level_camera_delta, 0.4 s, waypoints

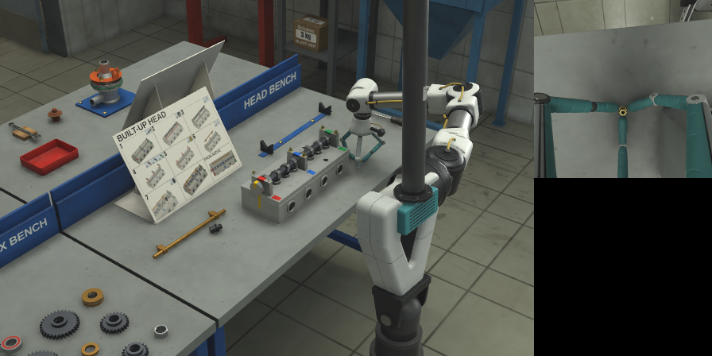R 299 1406 2225, 0 100 0, -96 0 -29, 18, tips 0 -15 168, 14 8 168, -14 7 167. Base. Camera 1388, -1 54 84, 100 2 0

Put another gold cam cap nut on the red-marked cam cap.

R500500500500500500484t500509500i492495500m507497501 B500500500
